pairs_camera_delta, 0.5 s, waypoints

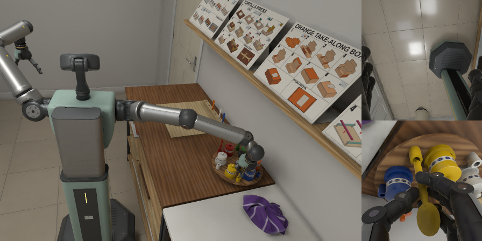R 334 259 1371, -4 48 88, -89 -42 19, 7, tips 0 -11 145, 23 1 145, 0 14 147, -23 0 145. L -963 -310 1592, -12 81 58, 98 1 18, 126, tips 0 76 145, 23 -74 147, 0 -74 147, -23 -74 147. Base. Camera 1104, 12 -81 -58

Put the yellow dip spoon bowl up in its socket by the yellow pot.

R: position x=-1 y=+10 z=+7 rotation rx=+0.4 ry=+0.0 rz=+0.0 grip=-7 thumb thumb_x=+0 thumb_y=+6 thumb_z=-2 index index_x=+0 index_y=+1 index_z=+0 middle middle_x=+0 middle_y=-10 middle_z=-3 ring ring_x=+0 ring_y=+0 ring_z=+0 | L: position x=+0 y=+0 z=+0 | base forward=+0 left=+0 turn_left=+0.0
